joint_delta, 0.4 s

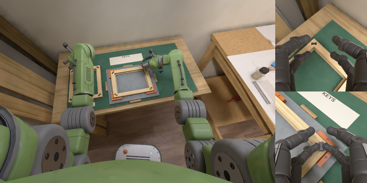R joints -3 8 50 33 65 -79 46, 665 -11 69, 37 64 -67, 87 -50 1, 21, tips 18 -18 146, 18 18 147, -18 10 147, -18 -10 147. L joints 10 -14 77 38 120 83 -63, 605 427 144, 38 63 -68, 85 -53 -1, 40, tips 18 28 147, 18 -28 147, -18 -28 147, -18 28 147. Torso joints 790. Base. Head 3 62. Camera 98 4 738, 47 2 -88, 5 -100 0

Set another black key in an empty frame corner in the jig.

R500500500500500500500509t500495500i500505500m500510500r500490500 L500500500500500500500499t500500500i500500500m500500500r500500500 B500500500
